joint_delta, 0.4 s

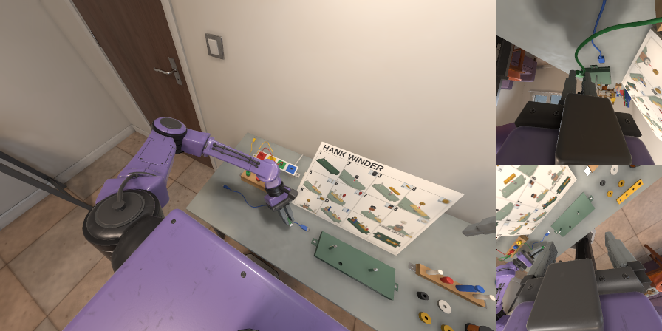R joints 154 77 52 120 65 133 -158, 381 -329 384, 0 0 -100, -48 -88 0, 94. L joints 74 45 74 110 -54 -50 120, 354 12 77, -28 -64 -71, 89 -45 6, 15. Torso joints 787. Base. Camera 111 39 712, 48 30 -82, 53 -85 0

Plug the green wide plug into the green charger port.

R501497501497501502499500 L708485487515427304540485 T498 B500500500
